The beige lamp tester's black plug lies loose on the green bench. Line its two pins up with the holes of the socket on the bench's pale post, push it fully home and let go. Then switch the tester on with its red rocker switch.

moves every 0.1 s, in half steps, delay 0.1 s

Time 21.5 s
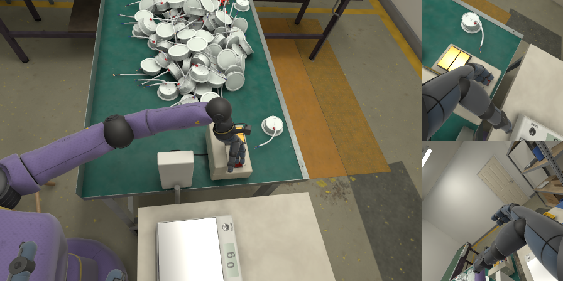C561 R469580252529507595595502470082t517489604i526592607m507592607e469609162 L539677330509564423456433440082t517511604i526408606m507408606e451655341

L463406490
L446414485
L437432485
L437448485
L452466490
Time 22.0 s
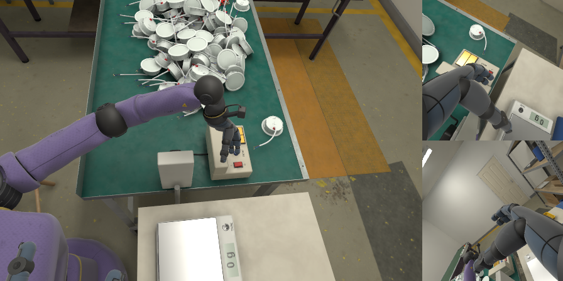C561 R469580252529507595596502470082t517489604i526592607m507592607e469609162 L527656327509564424456434439082t517511604i526408606m507408606e445650348

L469478492
L485490494
hold
hold
hold
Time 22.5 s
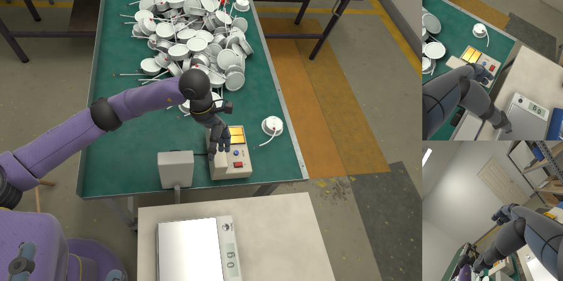C561 R469580252529507595595502470082t517489604i526592607m507592607e469609162 L522652326509564423456433440082t517511604i526408606m507408606e443650350

L497496497
hold
hold
hold
hold
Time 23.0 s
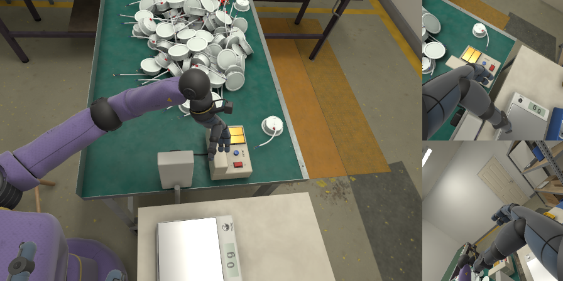C561 R469580252529507595595502470082t517489604i526592607m507592607e469609162 L522652326509564423456433440082t517511604i526408606m507408606e443650350

hold
hold
hold
hold
hold
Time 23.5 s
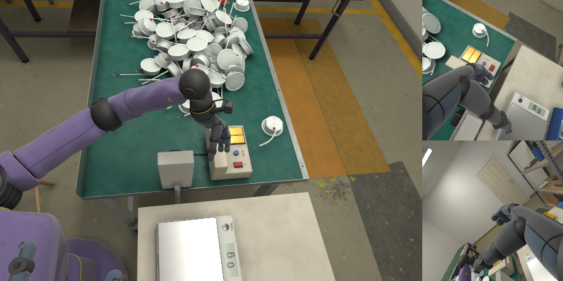C561 R469580252529507595595502470082t517489604i526592607m507592607e469609162 L522652326509564423456433440082t517511604i526408606m507408606e443650350

done
